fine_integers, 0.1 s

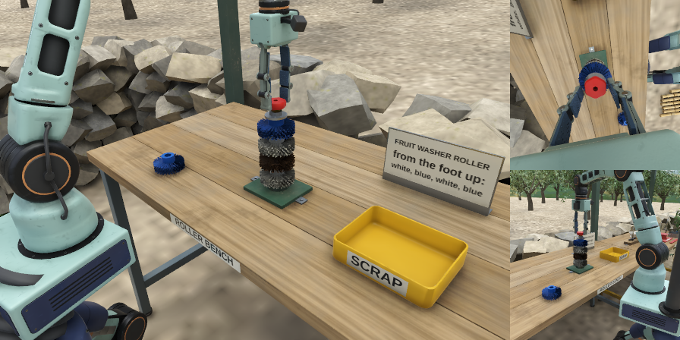R 494 -195 254, 0 1 -100, -99 13 0, 57. Base. Camera -227 -634 523, 72 51 -48, 55 -83 -5
49375,-19455,25375,-20674,23632,89,5653,0,0,0

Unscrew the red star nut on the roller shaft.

49372,-19554,25375,-14822,27666,81,5657,-6,4,0
